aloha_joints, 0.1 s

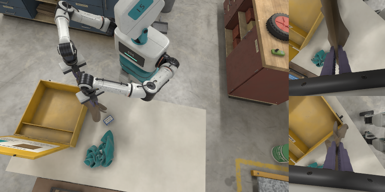R joints 130 32 -108 90 -57 94 -17, 455 -157 368, 0 0 -100, -95 32 0, 7. L joints 112 6 -86 58 105 -107 -54, 520 33 369, 0 0 -100, -95 32 0, 8. Torso joints 398. Base. Camera 716 405 1330, -39 -17 -90, -59 80 11
[1.948, 0.107, -1.500, 1.005, 1.838, -1.861, -0.945, 0.07, 2.263, 0.558, -1.890, 1.569, -0.995, 1.647, -0.305, 0.06, 0.398, 0.000, 0.000, 0.000]

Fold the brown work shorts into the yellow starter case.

[1.948, 0.110, -1.500, 1.011, 1.835, -1.859, -0.942, 0.04, 2.264, 0.557, -1.890, 1.569, -0.996, 1.651, -0.303, 0.04, 0.398, 0.000, 0.000, -0.130]
